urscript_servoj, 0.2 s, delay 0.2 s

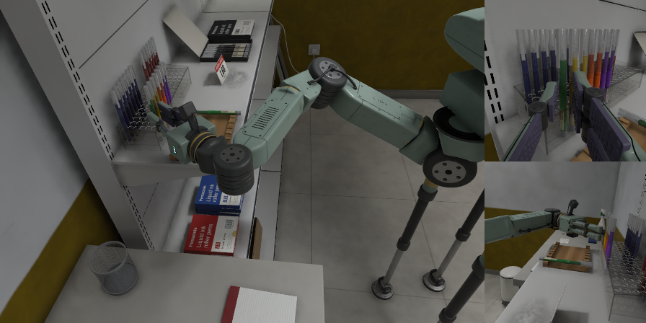R joints 36 116 -91 88 -153 109 90, 888 -107 312, 54 -84 -1, -84 -54 -1, 17. Torso joints 590. Base. Camera 786 532 728, -8 -73 -68, -98 17 -7
servoj([0.6322, 2.0307, -1.5846, 1.5322, -2.6738, 1.9018, 1.5775])
rq_move(220)
set_torso([0.590])
set_base([0.000, 0.000, 0.0000])

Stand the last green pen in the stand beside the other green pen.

servoj([0.8102, 1.9991, -1.2995, 1.6756, -2.4007, 1.8386, 1.4595])
